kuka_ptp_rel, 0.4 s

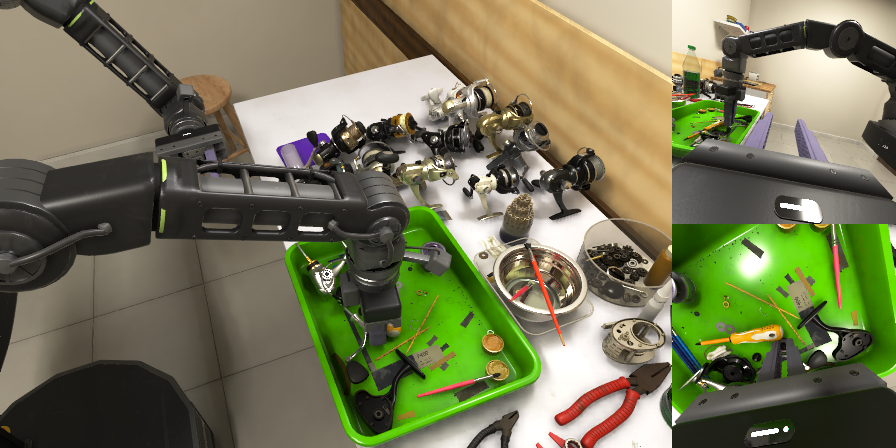R joints -9 74 -29 41 8 67 9, 689 -203 25, 0 0 -100, -20 -98 0, 10. L joints 26 51 7 98 59 79 31, 499 51 169, 0 -100 0, -100 0 0, 40. Torso joints 524. Camera 554 -554 660, 17 67 -72, 94 -33 -8

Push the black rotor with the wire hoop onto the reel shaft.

R: PTP_REL {A1 -1.87, A2 -6.54, A3 0.52, A4 2.20, A5 -0.23, A6 4.65, A7 -0.65}
R: GRIP(0.0)
